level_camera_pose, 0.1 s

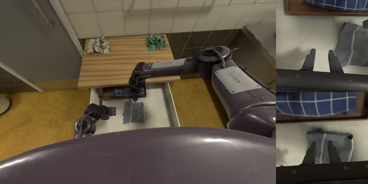R -36 709 321, -17 98 -5, 98 17 11, 26. L -168 700 238, 14 93 33, 99 -14 -3, 29. Base. Camera 787, 0 88 47, 100 0 0
R491677330483598495598517511026 L458675309514593533599486497029 B500500500

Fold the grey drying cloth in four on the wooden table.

R488678330486599502598514511026 L448676311517592535599486491029
